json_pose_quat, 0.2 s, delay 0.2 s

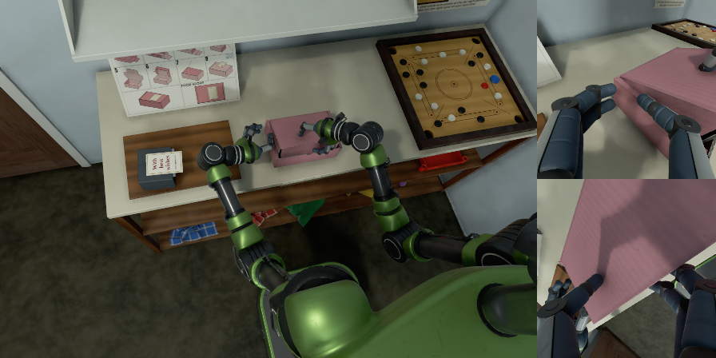R 587 -7 872, 26 24 -94, -68 -65 -35, 66, tips 0 -40 145, 12 55 147, -12 33 146. L 660 136 850, 65 -65 -39, -71 -70 1, 27, tips 0 22 146, 12 -21 146, -12 -22 147. Base. Camera 110 354 1900, 34 -17 -93, -24 -97 9
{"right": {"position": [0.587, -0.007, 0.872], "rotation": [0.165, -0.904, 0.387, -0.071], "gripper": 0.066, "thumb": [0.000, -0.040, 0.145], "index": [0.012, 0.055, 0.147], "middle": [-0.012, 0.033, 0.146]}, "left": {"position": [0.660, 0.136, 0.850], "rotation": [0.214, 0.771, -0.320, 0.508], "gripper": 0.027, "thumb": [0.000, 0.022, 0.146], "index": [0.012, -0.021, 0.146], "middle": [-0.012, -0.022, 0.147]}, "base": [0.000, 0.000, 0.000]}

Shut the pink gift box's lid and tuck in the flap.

{"right": {"position": [0.588, -0.010, 0.870], "rotation": [0.102, -0.915, 0.388, -0.042], "gripper": 0.067, "thumb": [0.000, -0.041, 0.145], "middle": [-0.012, 0.034, 0.146]}, "left": {"position": [0.660, 0.135, 0.843], "rotation": [0.209, 0.774, -0.322, 0.503], "gripper": 0.033, "thumb": [0.000, 0.028, 0.147], "index": [0.012, -0.022, 0.146], "middle": [-0.012, -0.023, 0.147]}}
